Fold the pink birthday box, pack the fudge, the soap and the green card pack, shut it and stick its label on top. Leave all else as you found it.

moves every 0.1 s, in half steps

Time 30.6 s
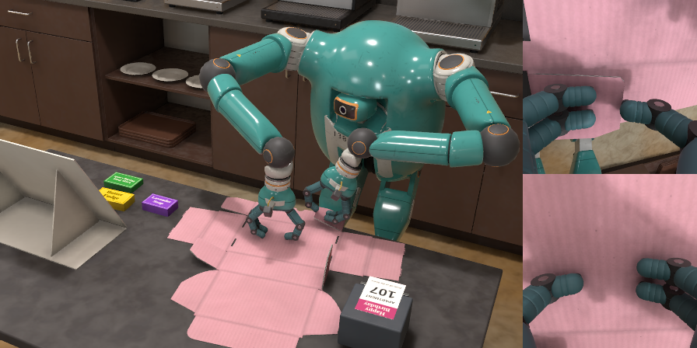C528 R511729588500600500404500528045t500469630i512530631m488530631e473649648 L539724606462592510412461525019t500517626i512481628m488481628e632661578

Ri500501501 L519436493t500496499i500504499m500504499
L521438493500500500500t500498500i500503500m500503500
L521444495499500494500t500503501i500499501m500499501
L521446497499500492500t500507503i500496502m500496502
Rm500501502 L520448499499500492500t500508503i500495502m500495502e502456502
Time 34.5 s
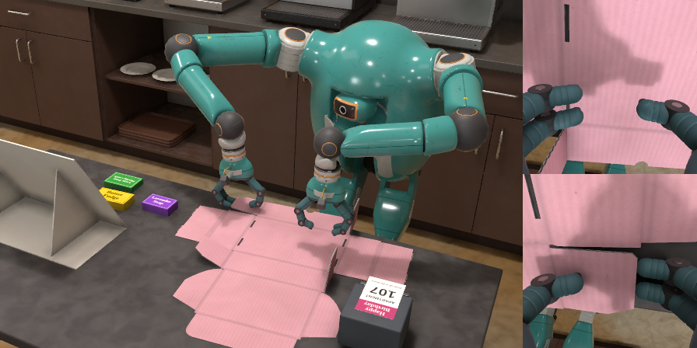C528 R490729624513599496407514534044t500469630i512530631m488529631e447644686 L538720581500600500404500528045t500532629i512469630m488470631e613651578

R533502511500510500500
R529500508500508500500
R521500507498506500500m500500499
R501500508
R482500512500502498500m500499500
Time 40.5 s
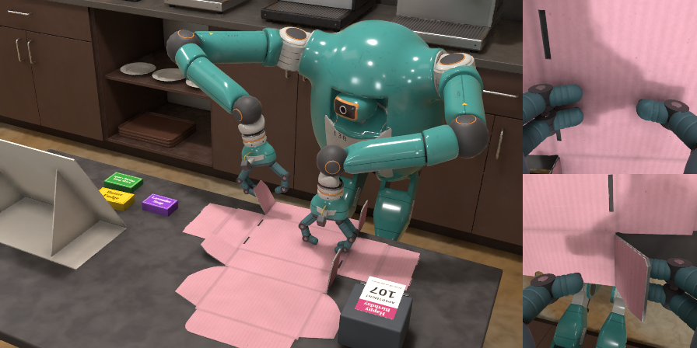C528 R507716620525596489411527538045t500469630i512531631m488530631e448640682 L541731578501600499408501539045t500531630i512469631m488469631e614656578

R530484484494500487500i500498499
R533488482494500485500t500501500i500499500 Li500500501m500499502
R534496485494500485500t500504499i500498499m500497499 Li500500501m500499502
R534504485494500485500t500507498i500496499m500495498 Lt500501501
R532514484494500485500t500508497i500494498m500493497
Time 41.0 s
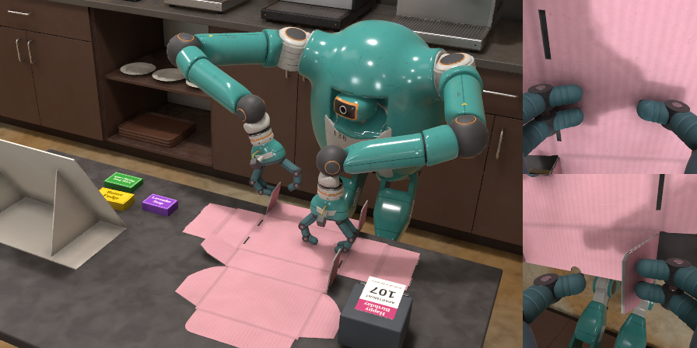C528 R517714616537591484416540536040t500472629i512529630m488529630e449643681 L541731578501600499408501539045t500532629i512470630m488470630e614656578

R528524486496500487500t500503500i500498500m500497499
R524530489i500499500
R517534490500500500500i500499501m500499501
R513536494503500506500t500501500i500498500m500498500
R509536495505500511500t500503499i500497500m500497500
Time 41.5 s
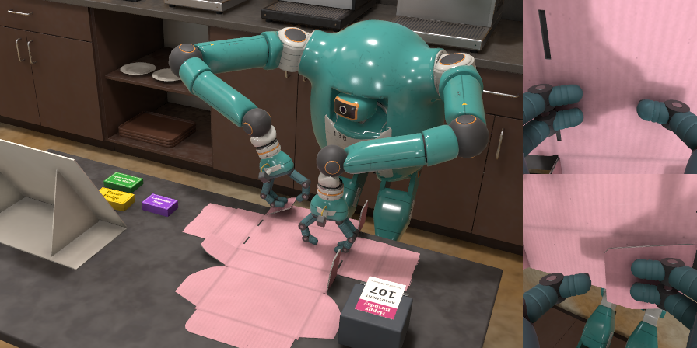C528 R523721614540590483417544535032t500476629i512525629m488524629e451649676 L541731578501600499408501539045t500532629i512470630m488470630e614656578

R505534497505500511500t500504499i500497500m500497500e516504470
R501530496505500509500t500504499i500497500m500497500
R498520498501500506500t500504499i500497500m500497500
R498510500t500504499i500497500m500497500
R494486499499500496500t500504499i500497500m500497500
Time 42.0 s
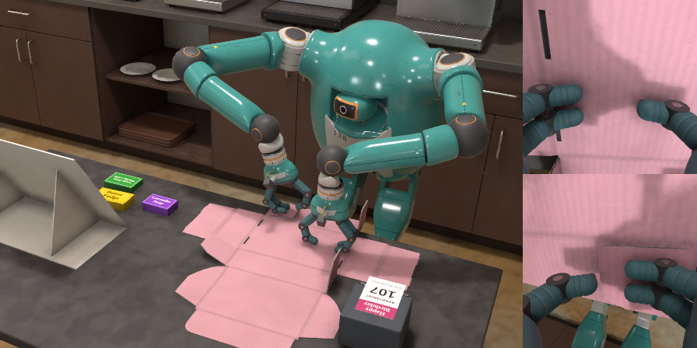C528 R523726614533593485414536536021t500481627i512520628m488519628e453649671 L541731578501600499408501539045t500532629i512470630m488470630e614656578

R490460501497500490500t500504499i500497500m500496500 Lt500501502m500498503
R483440504t500504499i500496500m500496500 Li500499502
R479436507t500503499m500496500
R473438506502500502500t500498501i500501501m500501501
R464444501503500505500t500489503i500509502m500509502
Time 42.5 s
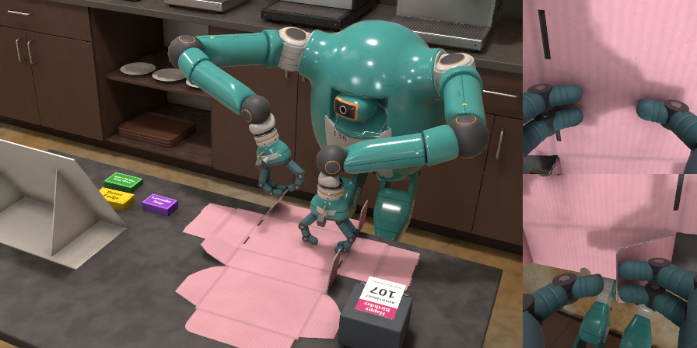C528 R519713615537592484416540536012t500486626i512516628m488515628e450642679 L541731578501600499408501539045t500531630i512469631m488469630e614656578

R445456486503500505500t500484503i500513502m500514502
R427470472503500505500t500487502i500511501m500512501e498480512
R417486458503498505500i500507501
R413500446503500505500
R416512436501500504500
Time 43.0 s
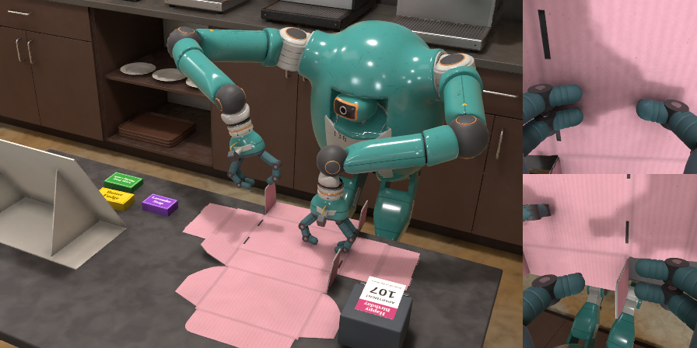C528 R499704607532594487414535537043t500470629i512529631m488529630e449639681 L541731578501600499408501539045t500531630i512469631m488469630e614656578

R425520429501500504500
R432528424501500504500
R436532419501500504500 Lt500502502m500499503
R439534417
R440534419499500504500 Li500500502
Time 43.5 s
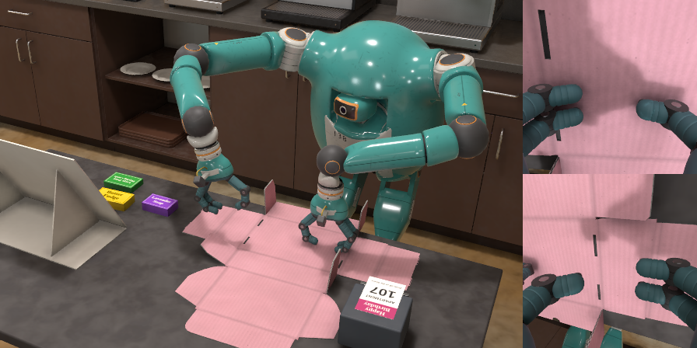C528 R481711587531594488413533537043t500469629i512530631m488529630e456647667 L541731578501600499408501539045t500531630i512469631m488469631e614656578

R447530428 Li500500501
R457522444499502504500
R476514466
R492506487
R496502497500500502500
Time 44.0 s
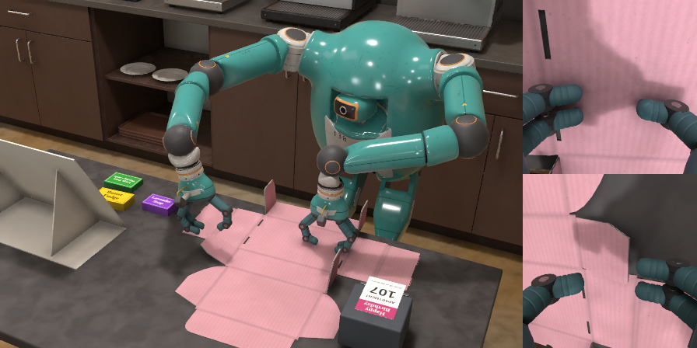C528 R472716575529595488413531537043t500469629i512530631m488529630e465652655 L541731578501600499408501539045t500531630i512469631m488469631e614656578

hold
R498504498
R501514496
R503526496
R505536497 Lt500503502
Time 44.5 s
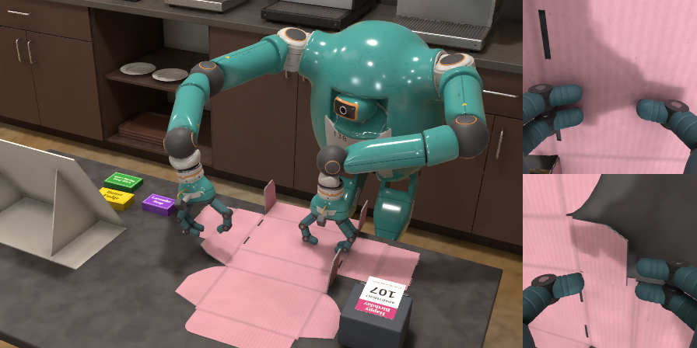C528 R472718575528595488412531537043t500469629i512530631m488529630e466653655 L541731578501600499408501539045t500531630i512469631m488469631e614656578

R505542495
R505538497 Lm500498502
R507530495
R526516487498500498500
R543500480499500494500e516496486
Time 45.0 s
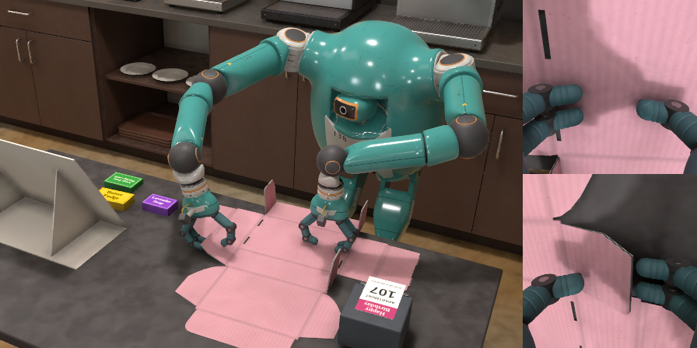C528 R475727574529595487413532537043t500469629i512530631m488529630e468658653 L541731578501600499408501539045t500531630i512469631m488469631e614656578

R539478481499500496500
R526462485
R520460489
R522464487m500500501
R528470486
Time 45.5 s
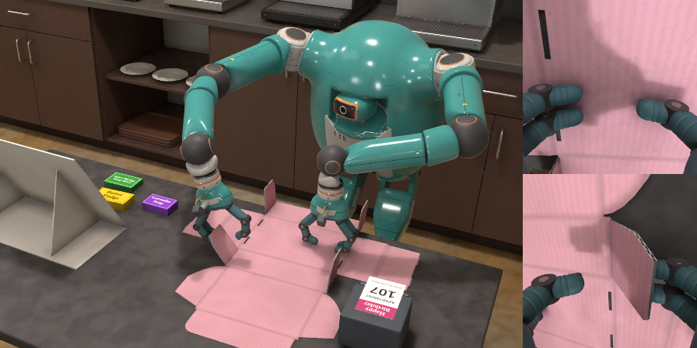C528 R483718570531594487413533537044t500469629i512530631m488530631e470653651 L541731578501600499408501539045t500531630i512469631m488469630e614656578

R534476485
R537482483
R539488481500500498500t500501500
R539498481497500492500t500503500i500497499m500497499
R535506483492500483500t500506498i500495498m500495498
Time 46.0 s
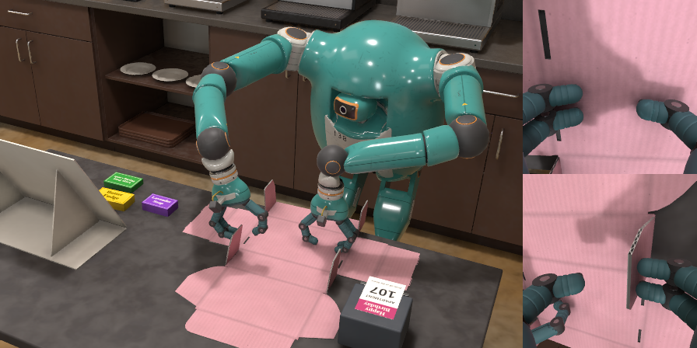C528 R494713566533593486414536536043t500470629i512530631m488530631e474651647 L541731578500600499408501539045t500531630i512469631m488469630e614656578

R530518486493500481500
R528526488494500485500t500502499i500498499m500498499
R524530487i500499500m500499500
R518534488502500502500t500501500i500499500m500499500
R513536492503500508500t500502500i500498500m500498500
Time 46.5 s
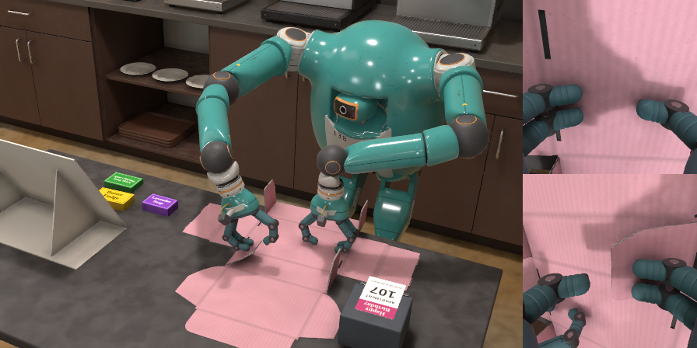C528 R501719562542589483418545535034t500475628i512526629m488526629e476657646 L541731578501600499408501539045t500531630i512469631m488469630e614656578

R509538495505500511500t500503500i500497500m500497500
R505536497505500511500t500503500i500497500m500497500
R500530498505500509500t500504500i500497500m500497500
R498520498t500504499i500497500m500497500
R498510498500500502500t500504499i500497500m500497500
